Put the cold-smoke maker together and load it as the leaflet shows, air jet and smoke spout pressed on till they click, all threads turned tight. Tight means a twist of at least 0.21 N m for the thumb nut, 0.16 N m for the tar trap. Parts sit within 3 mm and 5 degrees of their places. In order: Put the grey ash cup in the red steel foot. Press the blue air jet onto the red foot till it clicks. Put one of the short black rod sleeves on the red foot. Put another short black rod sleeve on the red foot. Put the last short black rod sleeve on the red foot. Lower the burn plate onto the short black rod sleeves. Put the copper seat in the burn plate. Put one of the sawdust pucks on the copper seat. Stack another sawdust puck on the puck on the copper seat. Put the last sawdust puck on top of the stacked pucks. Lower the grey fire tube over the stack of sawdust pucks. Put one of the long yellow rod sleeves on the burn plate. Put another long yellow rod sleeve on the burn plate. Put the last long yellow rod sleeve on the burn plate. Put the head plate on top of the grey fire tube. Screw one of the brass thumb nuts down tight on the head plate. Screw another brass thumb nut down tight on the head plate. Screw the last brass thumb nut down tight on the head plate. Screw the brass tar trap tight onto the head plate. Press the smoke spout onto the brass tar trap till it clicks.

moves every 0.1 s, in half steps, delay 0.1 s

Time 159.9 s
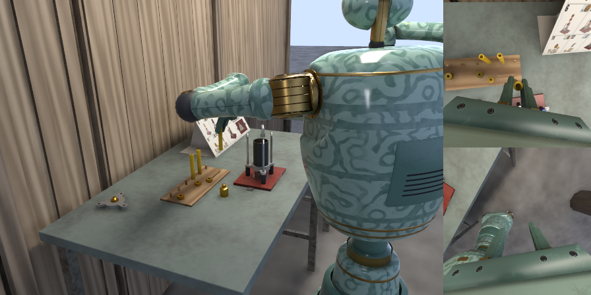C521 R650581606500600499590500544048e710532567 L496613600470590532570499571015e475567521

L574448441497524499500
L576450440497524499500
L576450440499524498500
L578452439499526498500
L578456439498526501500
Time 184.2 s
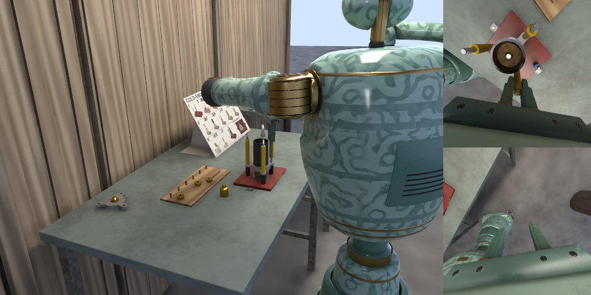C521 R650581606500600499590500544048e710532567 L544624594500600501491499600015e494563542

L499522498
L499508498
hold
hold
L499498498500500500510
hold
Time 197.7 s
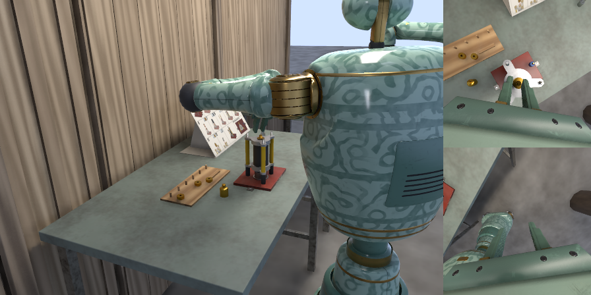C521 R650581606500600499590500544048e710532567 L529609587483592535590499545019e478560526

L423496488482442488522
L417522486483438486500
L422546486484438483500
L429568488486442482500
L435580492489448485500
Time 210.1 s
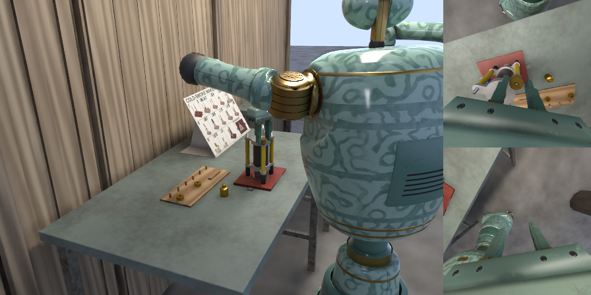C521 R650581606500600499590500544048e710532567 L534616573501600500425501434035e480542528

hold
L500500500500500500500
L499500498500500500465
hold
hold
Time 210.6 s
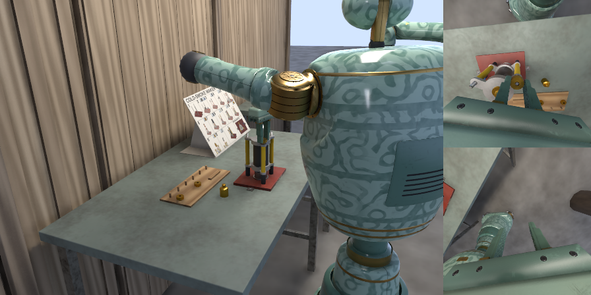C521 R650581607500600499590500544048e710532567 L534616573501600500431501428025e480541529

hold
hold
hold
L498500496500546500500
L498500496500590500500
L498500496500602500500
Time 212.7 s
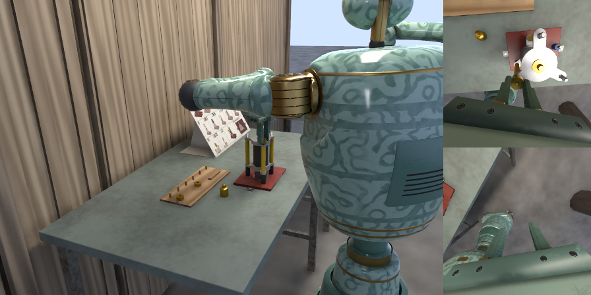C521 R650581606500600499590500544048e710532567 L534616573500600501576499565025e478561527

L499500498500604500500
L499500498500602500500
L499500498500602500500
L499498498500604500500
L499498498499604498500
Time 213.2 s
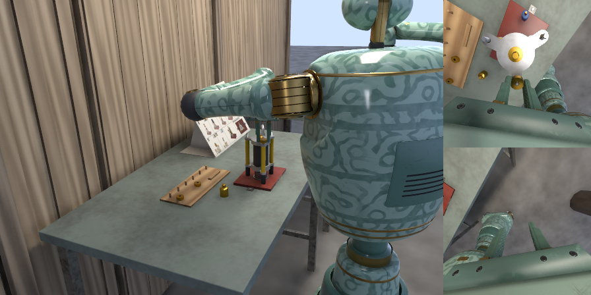C521 R650581606500600499590500544048e710532567 L534616573500600501592500462025e479570526

L499498498499604498500
L499498498500604500500
L499498498500604500500e510532498
L499498498500604500500
L499498498500596500500
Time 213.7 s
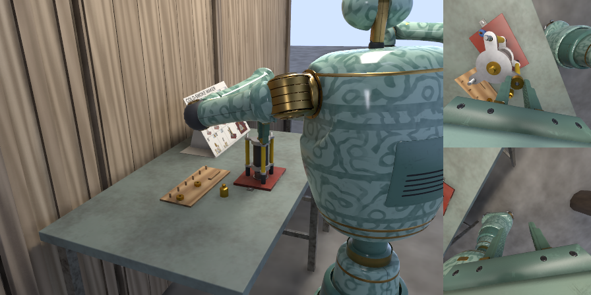C521 R650581607500600499590500544048e710532567 L534616573500600500527500404025e481576526

L499498498500558500500
L499498498500520500500
hold
hold
L499498498500498500510
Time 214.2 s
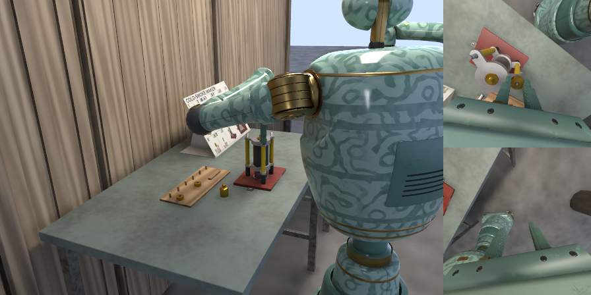C521 R650581606500600499590500544048e710532567 L534616573500600500491500400025e482580526

hold
hold
L502500499
L502500499500492500500
L502500499500456500500
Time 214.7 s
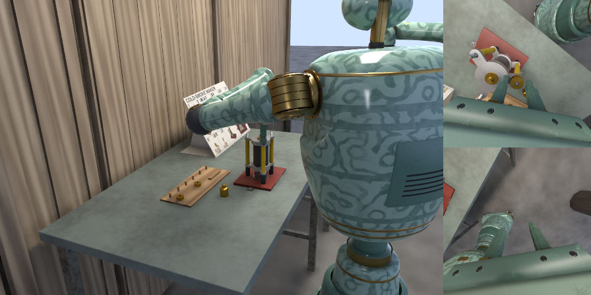C521 R650581606500600499590500544048e710532567 L534616573500600500494500400035e482580526

L499500498500416500500
L499498498499398498500
L500498500500396500500
L500500500500396500500e494478501
L501500497500396500500
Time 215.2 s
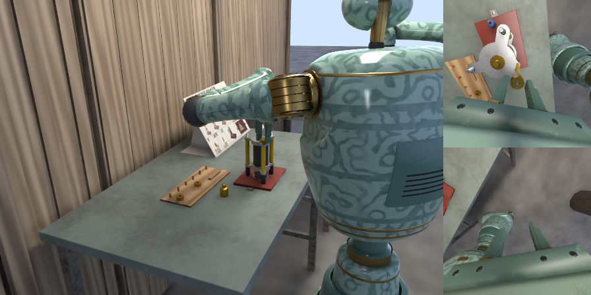C521 R650581606500600499590500544048e710532567 L534616573500600500568500427035e480573526

L499498498500396500500
L500498500500398500500
L500498500500396500500
L499498498500396500500
L499498498500396500500
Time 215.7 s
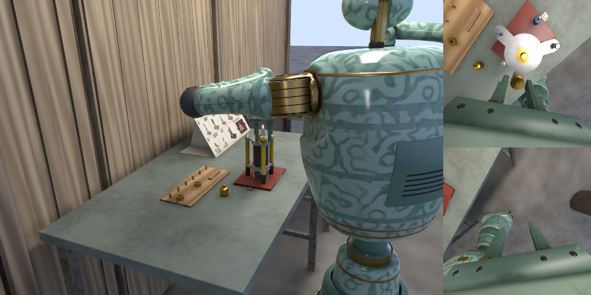C521 R650581606500600499590500544048e710532567 L534616573501600500596499528035e478565526

L502500499500396500500
L502500499500396500500
L500498500500396500500e498482501
L499498498500396500500
L499498498500396500500
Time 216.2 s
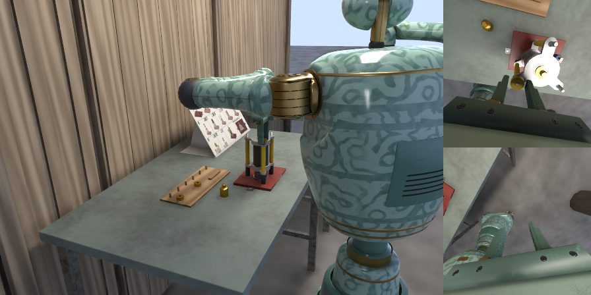C521 R650581606500600499590500544048e710532567 L534616573501600501538499593035e478560527

L499498498500398500500
L502500499498396501500
L500500500498396501500
L500498500500396500500
L499498498500396500500
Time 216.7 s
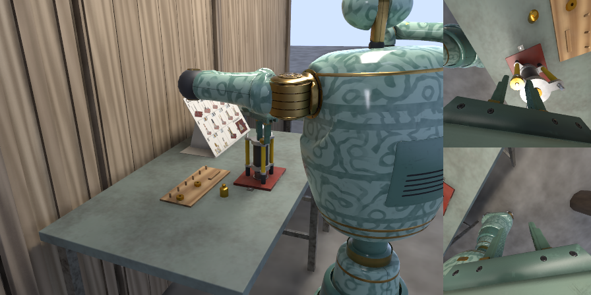C521 R650581606500600499590500544048e710532567 L534616573500600501435500576035e478552528

L499500498500396500500
L499500498500396500500
L501498497500396500500
L502498499500396500500
L500498500500396500500
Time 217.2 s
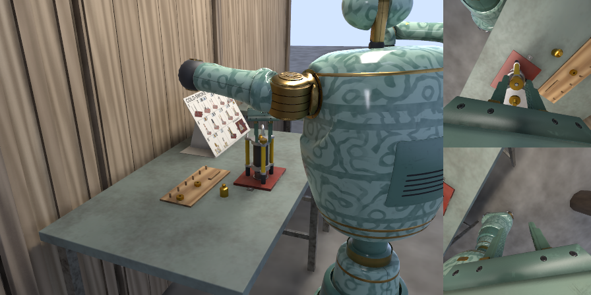C521 R650581606500600499590500544048e710532567 L534616573500600501401500487035e479545528

L500498500500394500500
L499500498500402500500
L499500498500440500500
hold
L502498499500498500500
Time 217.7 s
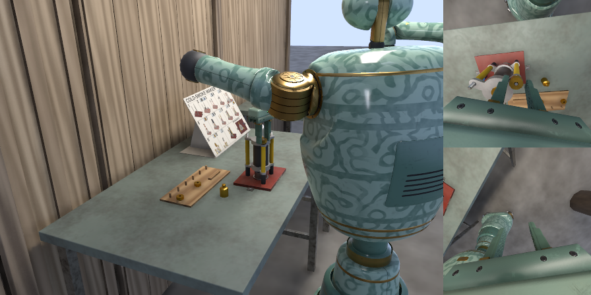C521 R650581606500600499590500544048e710532567 L534616573500600500431500428035e480540529

L500498500500500500465
hold
L498500496
hold
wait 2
L498500496500544500500
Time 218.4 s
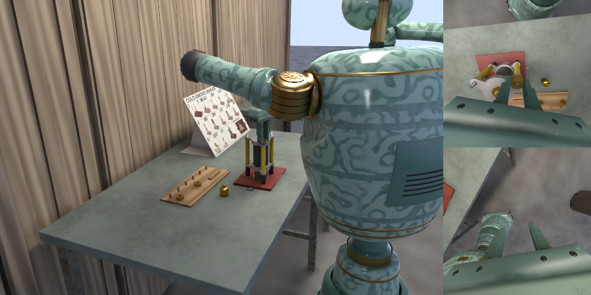C521 R650581606500600499590500544048e710532567 L534616573500600500431500428025e481540529

L498500496500590500500
L498500496500604500500
L498500496500604500500
L498500496500606500500
L498500496500606500500
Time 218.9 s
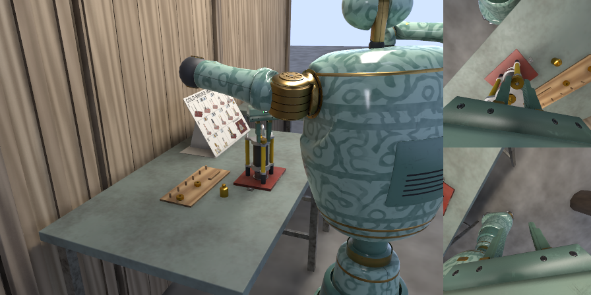C521 R650581607500600499590500544048e710532567 L534616573500600501400500492025e479545528

L498500496499608498500
L498500496499608498500
L498500496500606500500
L498500496500606500500
L498500496500604500500
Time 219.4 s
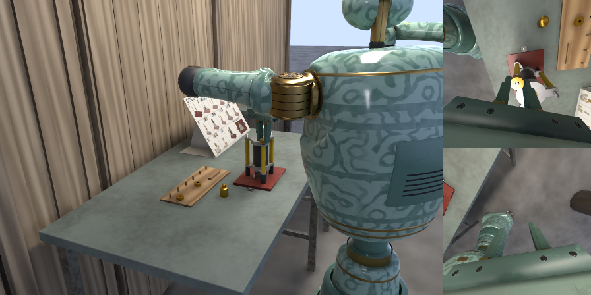C521 R650581606500600499590500544048e710532567 L535616573500600501448499586025e478553528

L498500496500604500500e498532496
L498500496500606500500
L499500498500606500500
L499500498500606500500
L499500498500606500500
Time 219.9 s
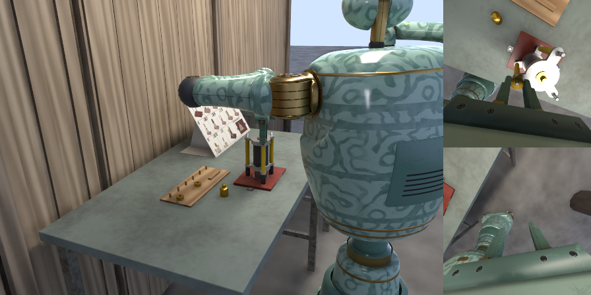C521 R650581606500600499590500544048e710532567 L534616573500600501534499594025e478559527

L499500498500606500500
L499500498500606500500
L499500498500604500500
L499500498500602500500
L499500498500604500500
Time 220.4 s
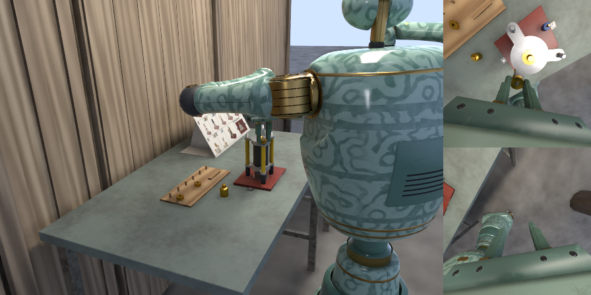C521 R650581606500600499590500544048e710532567 L534616573500600501598499521025e478566526

L499500498500604500500
L499500498500604500500e507532497
L499500498500604500500
L499500498500604500500
L501500497500606500500
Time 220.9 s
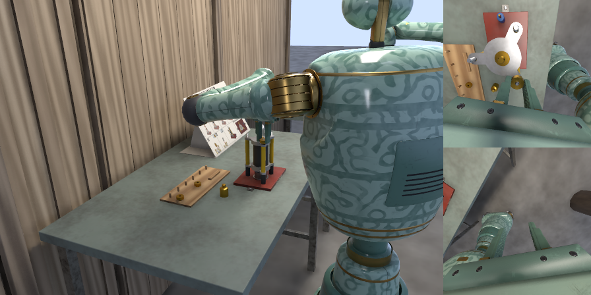C521 R650581606500600499590500544048e710532567 L534616573500600501571500429025e480573526

L501500497500606500500
L501500497500598500500
L501500497500560500500
L501500497500520500500
hold
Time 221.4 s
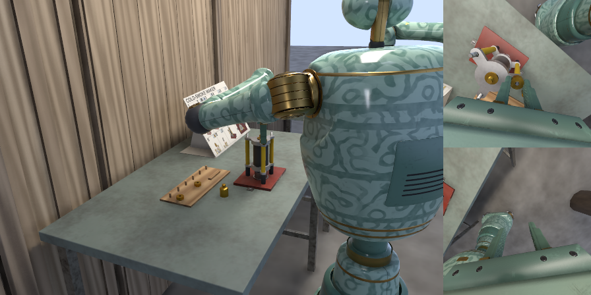C521 R650581606500600499590500544048e710532567 L534616573500600500491501400025e482579525

hold
L501500497500498500510
hold
hold
L500500500500500500500
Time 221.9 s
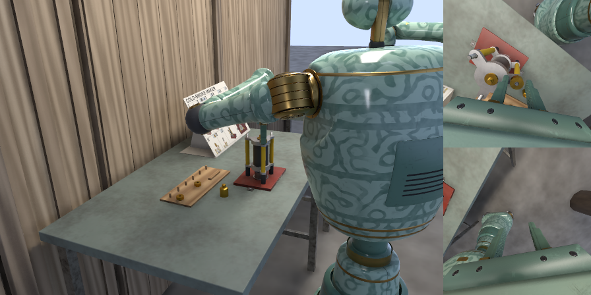C521 R650581606500600499590500544048e710532567 L534616573500600500491500400035e482579525

L500500500500476500500
L500498500500434500500e494488501
L499498498500406500500
L499500498500396500500
L500498500500396500500
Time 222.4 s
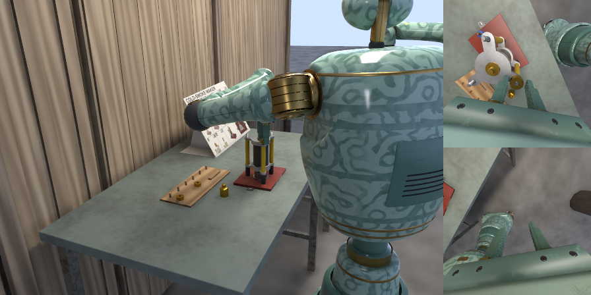C521 R650581606500600499590500544048e710532567 L534616573500600500552500414035e480575526

L500498500500394500500
L500500500500396500500
L501500497500396500500
L501498497500396500500
L499498498500396500500e496482500
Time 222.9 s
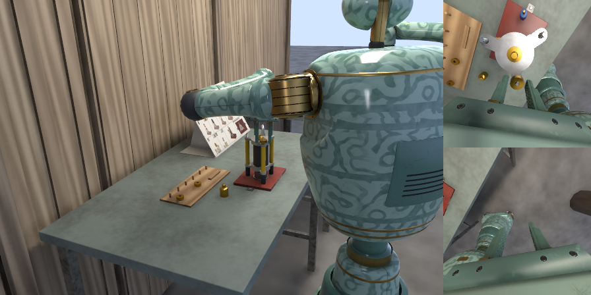C521 R650581606500600499590500544048e710532567 L534616573500600500600500498035e479567526

L500498500500396500500
L500500500500396500500
L500498500500396500500
L499498498500396500500
L499498498500396500500
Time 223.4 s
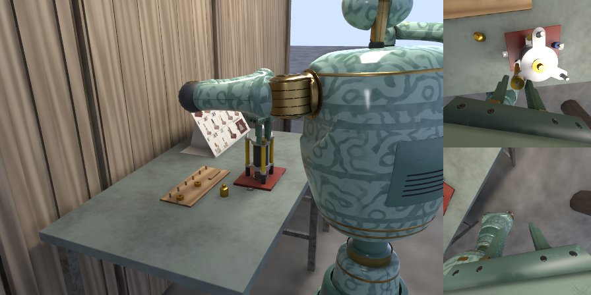C521 R650581606500600499590500544048e710532567 L534616573501600501564499577035e478562527

L500500500500396500500
L500500500500396500500
L501498497500398500500
L501498497500398500500
L500498500498394501500
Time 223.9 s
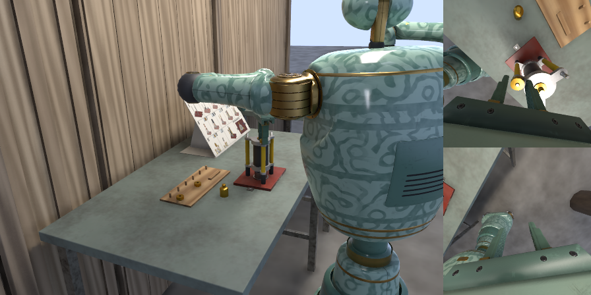C521 R650581606500600499590500544048e710532567 L534616573500600501460499592035e478554527

L500498500498396501500
L500500500500396500500
L499500498500396500500
L499498498500396500500
L502498499500396500500
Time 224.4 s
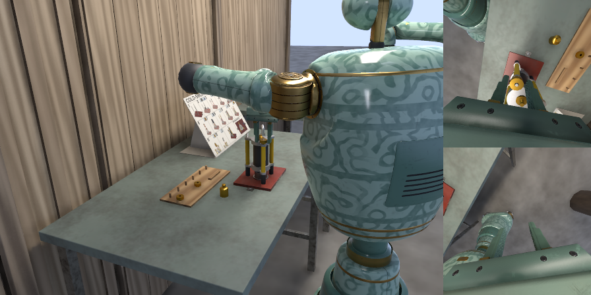C521 R650581606500600499590500544048e710532567 L534616573500600500403500526035e479549528

L502498499500396500500
L499498498500396500500
L499500498500396500500
L499500498500420500500
L500498500500462500500
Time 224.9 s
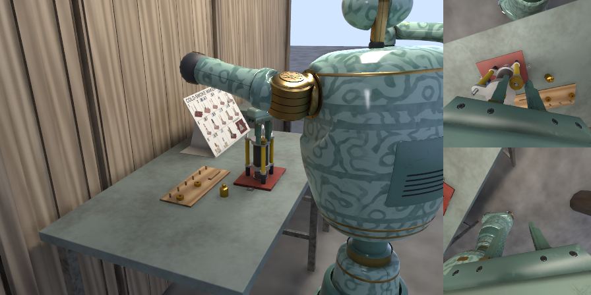C521 R650581606500600499590500544048e710532567 L534616573500600500428500431035e480541529

hold
hold
L499500498500500500465
hold
hold
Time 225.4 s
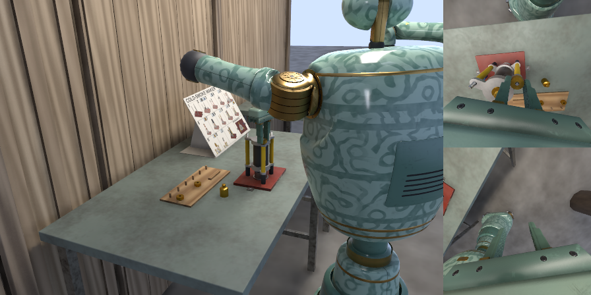C521 R650581607500600499590500544048e710532567 L534616573500600500431501427025e481540529

hold
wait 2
L498500496500546500500
L498500496500590500500
L498500496500604500500
L498500496500606500500
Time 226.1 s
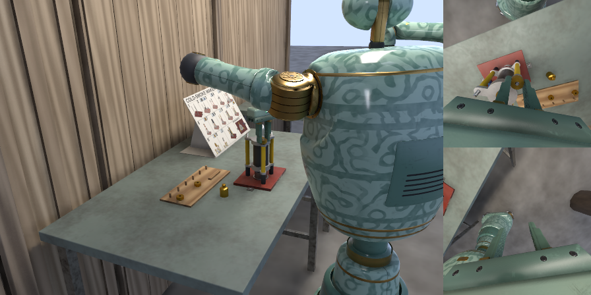C521 R650581607500600499590500544048e710532567 L534616573500600500411500454025e480543529

L498500496500606500500
L498500496500606500500
L498500496500606500500
L498500496500606500500
L498500496499606498500e492534492
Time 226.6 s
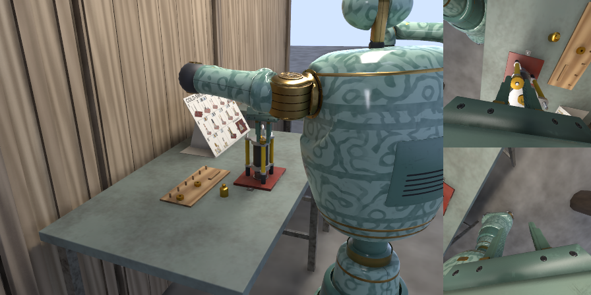C521 R650581607500600499590500544048e710532567 L535616573500600501413500550025e479549528

L498500496499606498500
L498500496500604500500
L498500496500604500500
L498500496500606500500
L498500496500606500500
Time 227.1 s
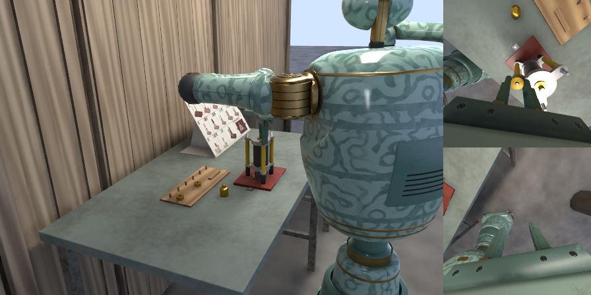C521 R650581606500600499590500544048e710532567 L535616573500600501505499600025e478558527

L499500498500606500500
L499500498500606500500
L499500498500606500500
L499500498500606500500
L499500498500604500500
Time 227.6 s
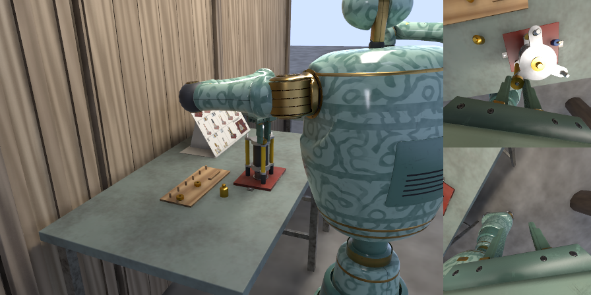C521 R650581606500600499590500544048e710532567 L534616573500600501587499549025e478564527

L499500498500604500500
L499500498500604500500
L499500498500604500500
L499500498500606500500e507532497
L499500498500604500500
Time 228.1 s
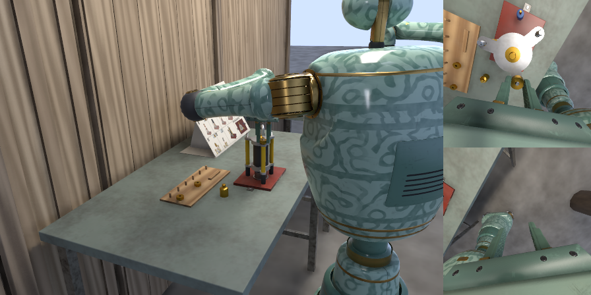C521 R650581606500600499590500544048e710532567 L534616573500600501592500462025e479570526

L499500498500604500500
L502500499500606500500
L502500499500608500500
L502500499500602500500
L501500497500564500500
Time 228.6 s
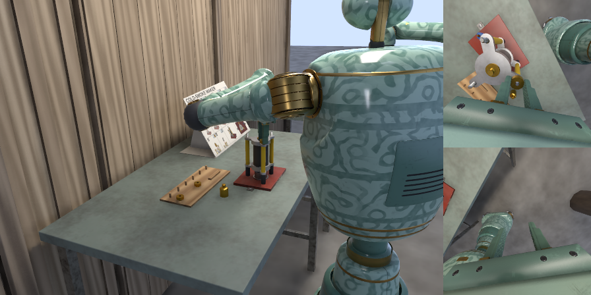C521 R650581606500600499590500544048e710532567 L534617573500600501511501401027e482578525

L501500497500524500500
hold
hold
L501500497499500498510
L501500497499500498509
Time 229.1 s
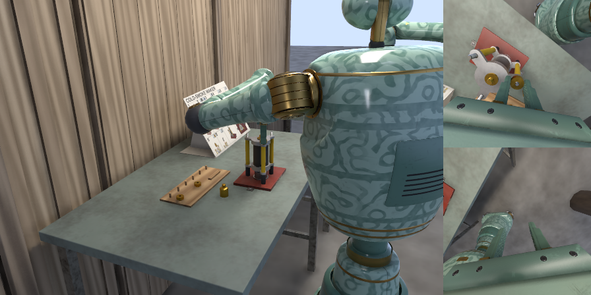C521 R650581606500600499590500544048e710532567 L534617573500600501492501400027e482579525

hold
hold
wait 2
L498484501499500503500
L497468499499498503500
L496466500501490502500
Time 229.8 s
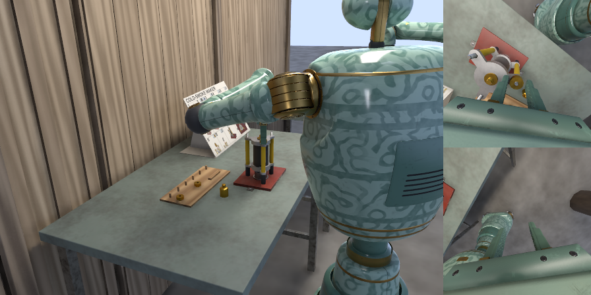C521 R650581606500600499590500544048e710532567 L534615573500600500492500400036e482578526

L489474500500478500500
L480484500500458500500
L473494503500444500500e485488487
L471498504500438500500
L469500503500434500500
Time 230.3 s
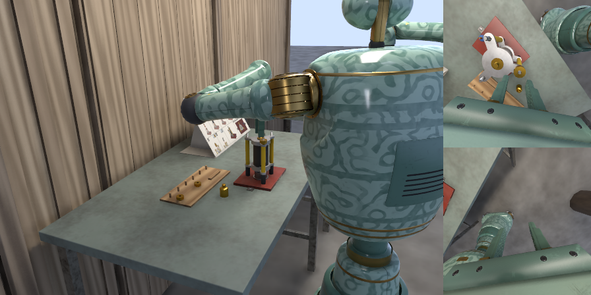C521 R650581606500600499590500544048e710532567 L530610573500600500521500402036e479571525

L469500503500434500500
L469498505500434500500
L469498505500436500500
L469500505500436500506
L469504503501434502500
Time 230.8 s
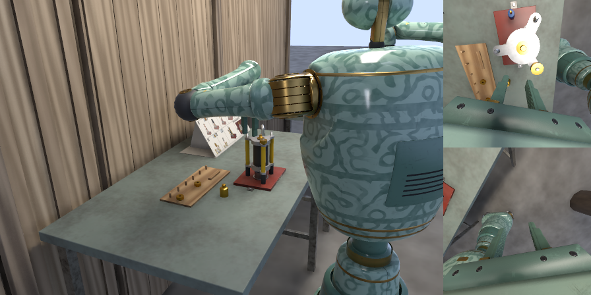C521 R650581606500600499590500544048e710532567 L521610575500600500579500439036e474566520

L470506502501434502500
L471510504502436499500
L469514505502436499500
L469520503500434500500
L469522503500434500500
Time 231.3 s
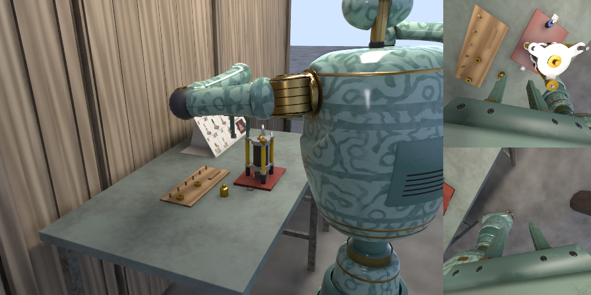C521 R650581606500600499590500544048e710532567 L512613576501600500600499498042e471564515

L469526505500436500500
L469530505501436502500
L469530505501434502500
L469530503500434500500
L470532502500436500500
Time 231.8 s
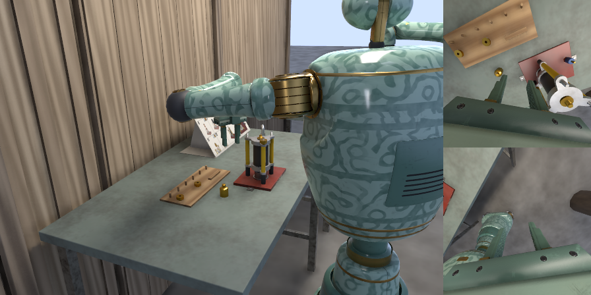C521 R650581606500600499590500544048e710532567 L504620577500600501585499553042e470565513

L471532504501436502500
L469530505501434502500
L469530503502436499500
L469530503502436499500
L469530505500436500500
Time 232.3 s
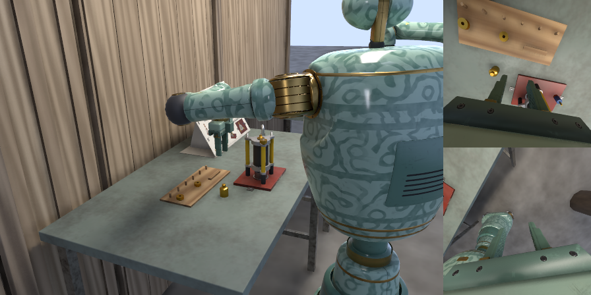C521 R650581606500600499590500544048e710532567 L494630579500600501532499595042e469568510

L469530505501434502500
L471532504501434502500
L469530503500436500500
L471530504500436500500
L469530505500434500500
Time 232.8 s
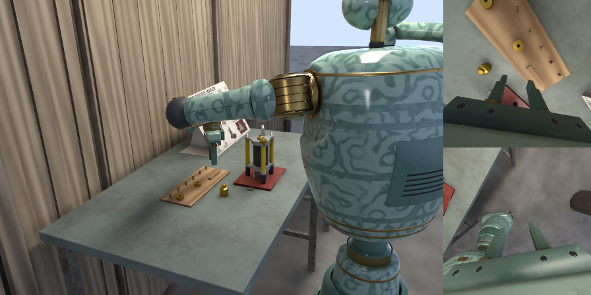C521 R650581606500600499590500544048e710532567 L486639580500600501469499595042e470571510

L469530505500436500500
L470530502501438502500
L473528503501440502500
L479520503500454500500
L486512502500472500500
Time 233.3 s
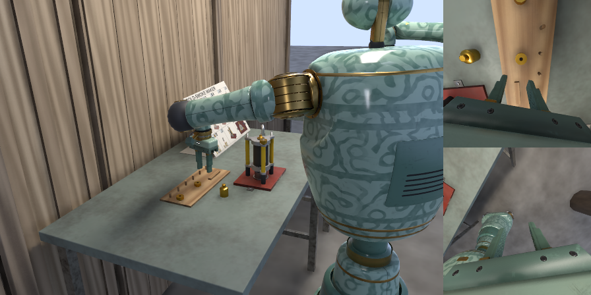C521 R650581606500600499590500544048e710532567 L478646581500600501424500565042e471573511

L494506501503486501500
hold
L499498498500500500500
hold
hold
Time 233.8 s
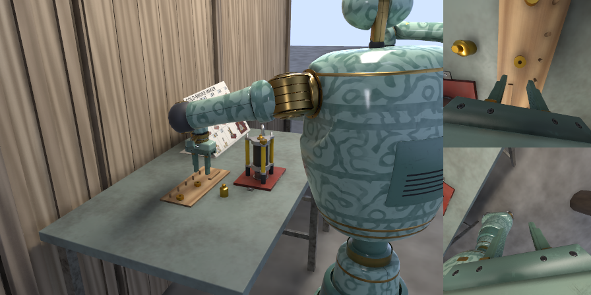C521 R650581606500600499590500544048e710532567 L476648582500600501415499553042e471573511

L495506489
L488516479
L484526470
L480532465
L487532475
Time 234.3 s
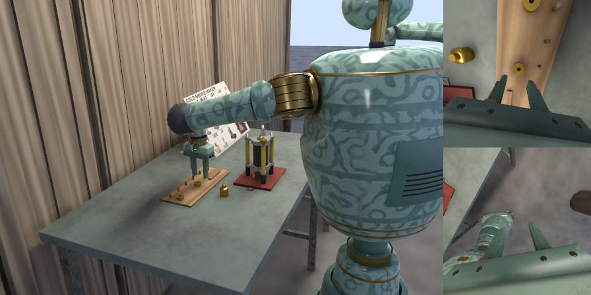C521 R650581606500600499590500544048e710532567 L474653577500600501416499554042e470575507

L495528489
L498514496
L499504498
hold
hold
